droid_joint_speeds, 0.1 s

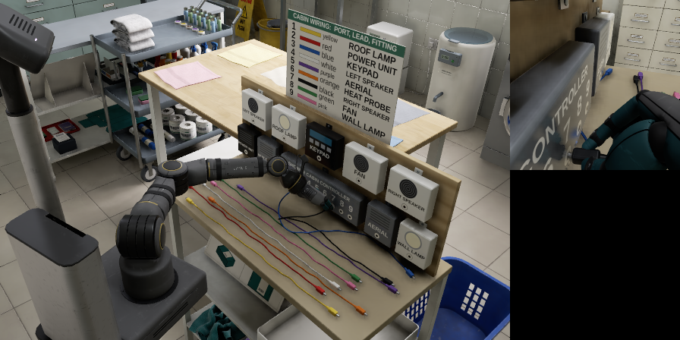R joints -33 92 -87 79 57 43 99, 610 -233 71, 58 -27 -77, -41 -91 0, 0, tips 6 33 102, 13 49 106, 6 37 53. Torso joints 573. Base. Camera -546 -762 1054, 68 48 -56, 57 -82 -1

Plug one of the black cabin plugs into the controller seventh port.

[0.00, 0.02, 0.00, -0.02, -0.01, 0.01, 0.03, 1.00, 0.000, 0.000, 0.000, 0.000, 0.000, 0.000, 0.000, 0.000, 0.000, 0.000, 0.000, 0.000, 0.00]
